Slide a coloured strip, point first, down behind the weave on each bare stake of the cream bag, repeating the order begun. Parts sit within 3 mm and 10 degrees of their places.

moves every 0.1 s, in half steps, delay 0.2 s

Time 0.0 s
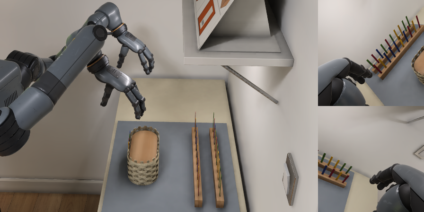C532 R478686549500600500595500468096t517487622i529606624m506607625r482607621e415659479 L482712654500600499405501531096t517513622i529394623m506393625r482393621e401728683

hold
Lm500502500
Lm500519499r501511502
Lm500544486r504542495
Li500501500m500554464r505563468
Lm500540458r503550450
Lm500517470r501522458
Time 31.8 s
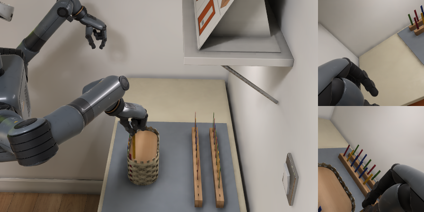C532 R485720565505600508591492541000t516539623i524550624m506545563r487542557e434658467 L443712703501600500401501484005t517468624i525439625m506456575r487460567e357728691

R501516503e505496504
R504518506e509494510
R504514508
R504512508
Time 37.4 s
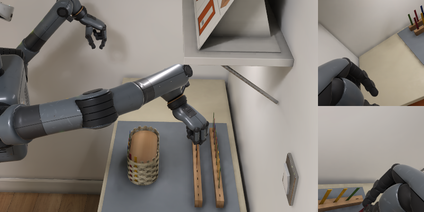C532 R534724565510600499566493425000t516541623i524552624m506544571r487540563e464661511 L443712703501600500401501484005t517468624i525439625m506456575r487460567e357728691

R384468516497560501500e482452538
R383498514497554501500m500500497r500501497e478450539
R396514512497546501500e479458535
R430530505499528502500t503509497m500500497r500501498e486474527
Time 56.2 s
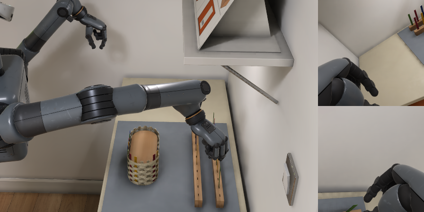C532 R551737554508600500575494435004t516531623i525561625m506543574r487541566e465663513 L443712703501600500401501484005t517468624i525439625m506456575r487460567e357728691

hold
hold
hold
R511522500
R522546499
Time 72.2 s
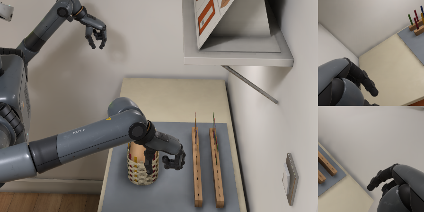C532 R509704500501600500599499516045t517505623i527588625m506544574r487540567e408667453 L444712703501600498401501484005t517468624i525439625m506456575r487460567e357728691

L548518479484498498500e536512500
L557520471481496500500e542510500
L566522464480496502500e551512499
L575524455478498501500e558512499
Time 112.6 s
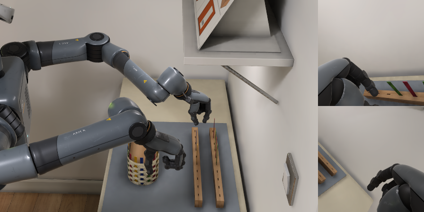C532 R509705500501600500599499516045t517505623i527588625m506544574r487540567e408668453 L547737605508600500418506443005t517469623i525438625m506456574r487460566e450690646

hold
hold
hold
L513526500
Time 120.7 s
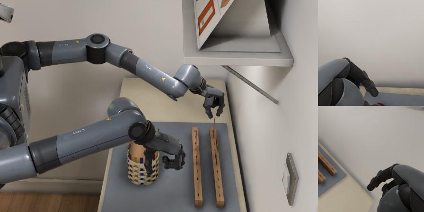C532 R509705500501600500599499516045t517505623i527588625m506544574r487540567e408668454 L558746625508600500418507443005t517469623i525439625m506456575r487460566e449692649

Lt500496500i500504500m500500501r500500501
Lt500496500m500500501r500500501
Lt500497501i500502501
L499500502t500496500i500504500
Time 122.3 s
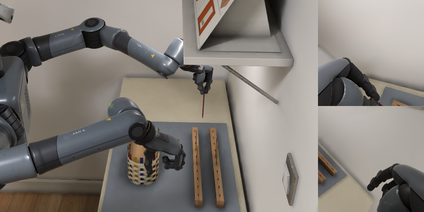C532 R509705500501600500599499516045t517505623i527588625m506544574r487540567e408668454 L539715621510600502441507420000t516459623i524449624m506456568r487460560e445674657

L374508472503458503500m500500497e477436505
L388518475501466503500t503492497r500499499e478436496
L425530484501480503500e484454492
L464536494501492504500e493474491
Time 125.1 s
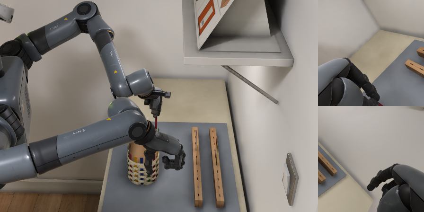C532 R509705500501600500599499516045t517505623i527588625m506544574r487540567e408668454 L503740614505600505475506403000t516459623i524449624m506456564r486458557e442664656

L500538500i500498500m500501501r500501501e506512494
L500524500t500501500i500498500
Lt500502500i500497500
Lt501506500i501494500m500500502r500500501
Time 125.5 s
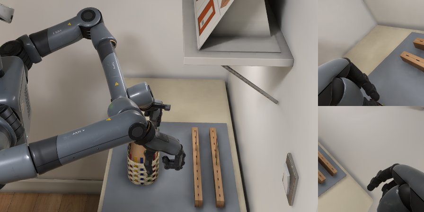C532 R509705500501600500599499516045t517505623i527588625m506544574r487540567e408668454 L503749614505600505475506403000t516461623i524447624m506456564r487458557e444668655

Lt501508500i500493500m500500506r500501505
L500494500t501505501i501494501m500500506r500501505
L503472499500502500500m500500506r500501506
L509448493500508500500m500500505r500501505
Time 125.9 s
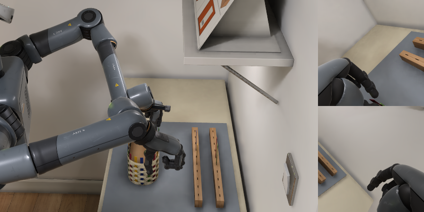C532 R509705500501600500599499516045t517505623i527588625m506544574r487540567e408668454 L503749614505600504475506403004t516468623i525440624m506457569r487459561e444668655

L535442468499528497500
L565454442499548497500r500500502
L588474425499560497500e515500459
L594492419499564497500e519510454
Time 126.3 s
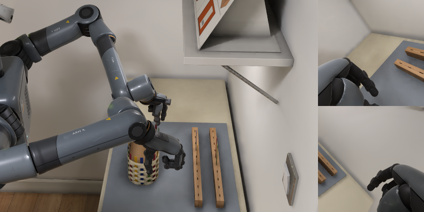C532 R508704501501600500599499516045t517505623i527588625m506544574r487540567e408668454 L510738607507600503457506410004t517469624i525439625m506457574r487460566e443664653

L589500423499560496500e519518458
L579502433498552495500e518522462
L559502449497534497500
L540502465499516497500
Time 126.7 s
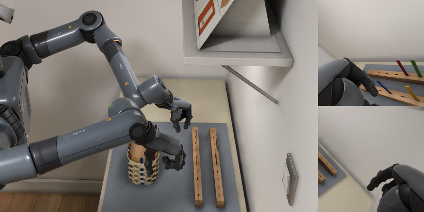C532 R509705500501600500599499516045t517505623i527588625m506544574r487540567e408668454 L529737591508600501423507436004t517469624i525439625m506457574r487460567e448667643

L519500481499506497500
L506500496
hold
hold
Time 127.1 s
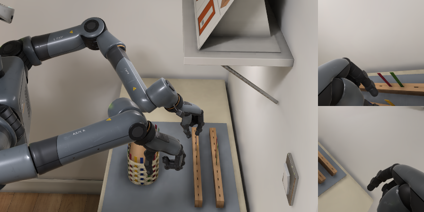C532 R509705500501600500599499516045t517505623i527588625m506544574r487540567e408668454 L534737586509600500419507442004t517469624i525439625m506457574r487460567e449670639

L513524500
L526548499
L522556497
L513548498t500497500i500503500
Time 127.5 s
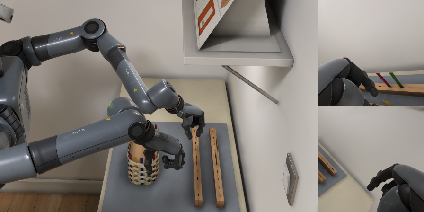C532 R509704500501600500599499516045t517505623i527588625m506544574r487540567e408668454 L537742586509600499419507442004t517469624i525439625m506457574r487460567e450674637

L504530501t501495499i500503499
L499514502t501491498i500507498m500500498r500500497
Lt500495500i500504500m500500501r500500501
Lr500500501
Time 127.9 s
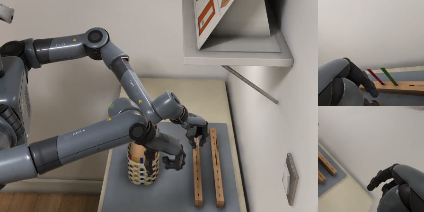C532 R509705500501600500599499516045t517505623i527588625m506544574r487540567e408668454 L538749586509600499419507442000t517464623i524443624m506457574r487460566e451678636

Lt500498501i500502501
Lt500496500i500504500
Li500505500
Lt500496498i500504498m500500499r500500499
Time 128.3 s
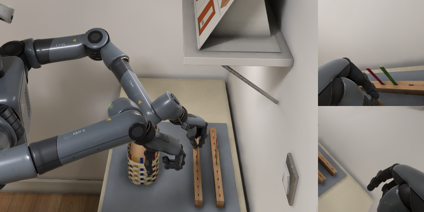C532 R509705500501600500599499516045t517505623i527588625m506544574r487540567e408668454 L539749586509600499419507442000t517460624i524446625m506457575r487460567e451678636

Lt501492497i500507496m500500497r500500497
L500494500t501489496i499509495
L500468500m500500497r500500497e496478501
L499436502500502500500t502491497m500500497r500500497e492460506
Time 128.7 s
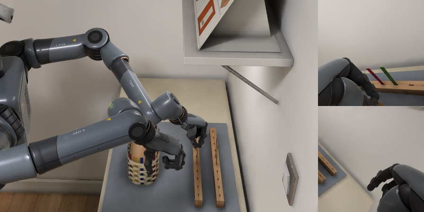C532 R509705500501600500599499516045t517505623i527588625m506544574r487540567e408668454 L538749586509600499419507442000t516458623i524447624m506456573r487460564e451678636

L496402505500516500500t503492497m500500497r500500497e484444528
L490382511500534500500m500500497r500500497e474436555
L479388524498564499500e460442594
L466410535498590499500m500500497r500499497e446460623
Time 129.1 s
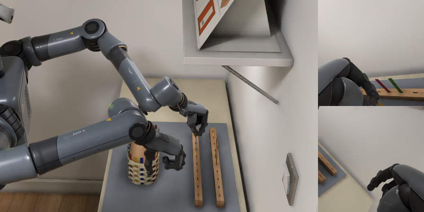C532 R509705500501600500599499516045t517505623i527588625m506544574r487540567e408668454 L538730587509600499412507453000t516457623i524447624m506456569r487460561e448667642

L454438547499598497500e436480628
L444460557499598497500m500500497r500499498e431494618
L442480556498592499500e436508596
L444492550498586499500e449520573
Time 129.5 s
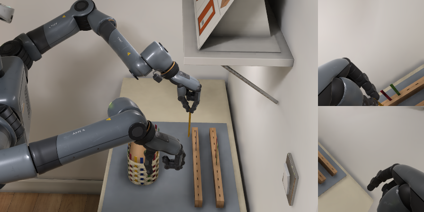C532 R509705501501600500599499516045t517505623i527588625m506544574r487540567e408668454 L528716596506600494402507519000t516457623i524447624m506456566r487459558e435661667

L443500548498584499500m500499498r500499499e463546561
L442500550497586501500e477578553
L440502555497588501500e490588539
L436508560497586501500
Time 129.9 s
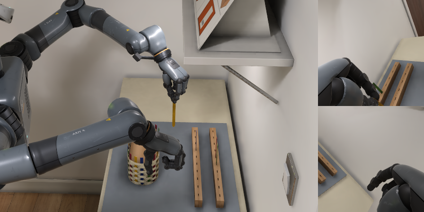C532 R509705500501600500599499516045t517505623i527588625m506544574r487540567e408668454 L516714606502600491432508573000t516457623i524447624m506456563r486458557e426671682

L432516559499582502500
L447526543499556502500
L469536523499526502500
L486530510
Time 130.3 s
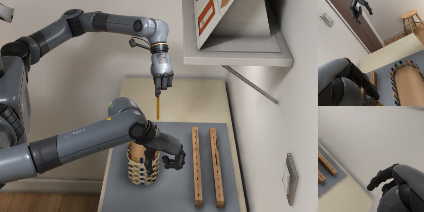C532 R509705501501600500599499516045t517505623i527588625m506544574r487540567e408668454 L503717618498600492479508597000t516457623i524447624m506455563r486458557e423681686

L497514503
hold
L500502500t504492497
hold
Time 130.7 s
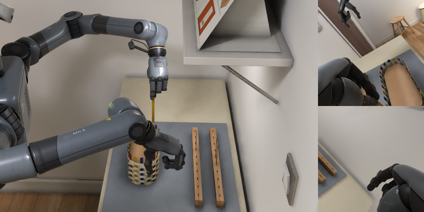C532 R509705500501600500599499516045t517505623i527588625m506544574r487540567e408668454 L501721619496600492482508598000t516457623i524447624m506455563r486458557e422683687

L497508503499500502500
L492516504
L492518499
L494514494
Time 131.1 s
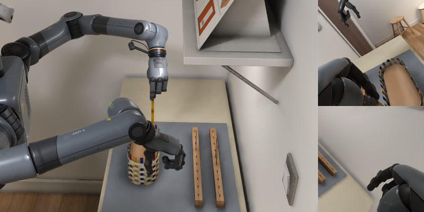C532 R509705500501600500599499516045t517505623i527588625m506544574r487540567e408668454 L500723620495600491482508598000t517458623i524447624m506455563r486458557e422683688

L494514492
L496514492
L498516495
L498518499
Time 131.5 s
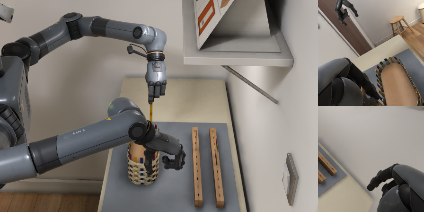C532 R509705500501600500599499516045t517505623i527588625m506544574r487540567e408668454 L499726618495600491482508598000t517458623i524447624m506455563r486458557e422684688

L499514502
hold
hold
hold
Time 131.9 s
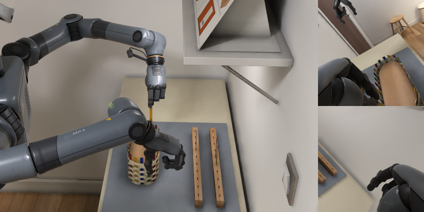C532 R509705500501600500599499516045t517505623i527588625m506544574r487540567e408668454 L499729618495600491482508598000t517458623i524447624m506455563r486458557e422686688

L503518497
L504540495e508510496
L503562497e505516498
L502570501t503494498i499507497e500522500
L500566500t501498499i500502499
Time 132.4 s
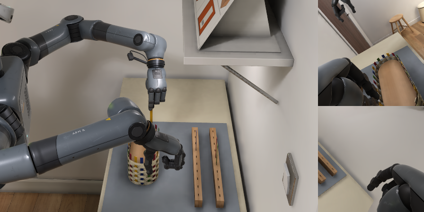C532 R509705500501600500599499516045t517505623i527588625m506544574r487540567e408668454 L500735618495600492482508598000t517458623i524447624m506455563r486458557e422688688

L500554500t500501500i500499500
L500538500t500501500i500499500
L500522500500498500500t500502500i500498500
L500510500t500502500i500498500
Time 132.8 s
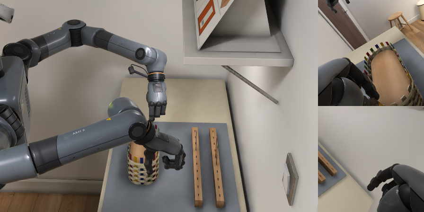C532 R509705500501600500599499516045t517505623i527588625m506544574r487540567e408668454 L500748618495600491482508598000t516459623i524446624m506455563r486458557e423693688

Lt500507500i500494500m500500502r500501502
Lt501507500i501494500m500500506r500501505
L500494500t500506501m500502507r500501505
L502470501500494500500i500498501m500501507r500501506
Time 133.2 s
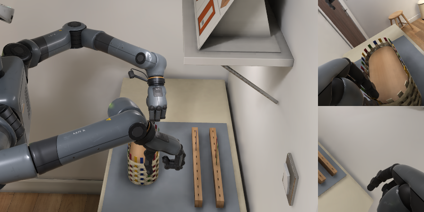C532 R509705500501600500599499516045t517505623i527588625m506544574r487540567e408668454 L500750618495600491482508598000t516464623i525442624m506455564r487458558e423693688

L504446499500484500500m500500506r500501505
L521442495502452501500t500501500e481458512
L538454490502422501500r500500502e479448512
L544472488502412501500
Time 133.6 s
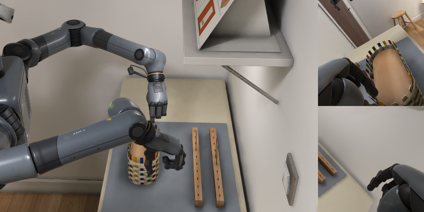C532 R509705500501600500599499516045t517505623i527588625m506544574r487540567e408668454 L501742617496600491472507596004t516468624i525438625m506457573r487460565e421688689

L545488486500418500500r500500501
L548496485500420500500e514500490
L548500485501418498500e526542486
L550502486501412498500e542552472
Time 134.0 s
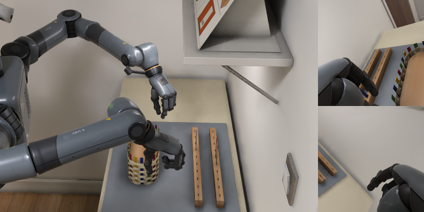C532 R509705500501600500599499516045t517505623i527588625m506544574r487540567e408668454 L510737615501600491422506563005t516469624i525439625m506456574r487460567e420682689

L554502485501406498500e558540455
L558502480502402501500e577524432
L561502477502398501500
L561504477502402501500
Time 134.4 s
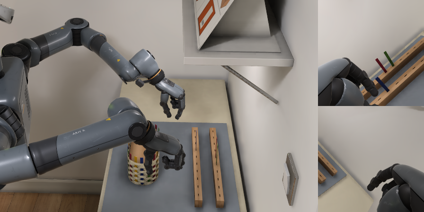C532 R509704501501600500599499516045t517505623i527588625m506544574r487540567e408668454 L521737611506600493400506502005t516469624i525439625m506456574r487460567e432690680

L554502479503430499500
L542502483503460499500
L522502493502484501500
hold
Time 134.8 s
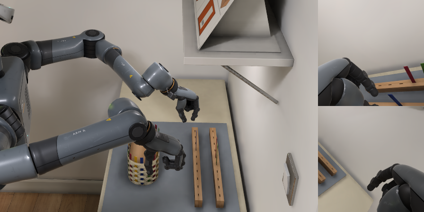C532 R509705500501600500599499516045t517505623i527588625m506544574r487540567e408668453 L534737607509600498416507446005t516469624i525439625m506456574r487460567e445693660

hold
L500498500501500498500
hold
L503504499
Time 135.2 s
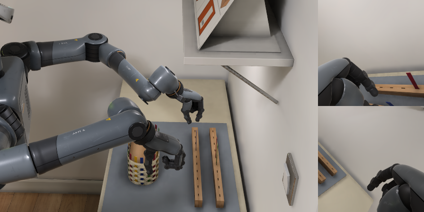C532 R509705501501600500599499516045t517505623i527588625m506544574r487540567e408668454 L536737606509600499418507443005t516469624i525439625m506456574r487460567e446693659

L511524498
L521546495
L518554496
L510548497t501497500i500503500e504516489
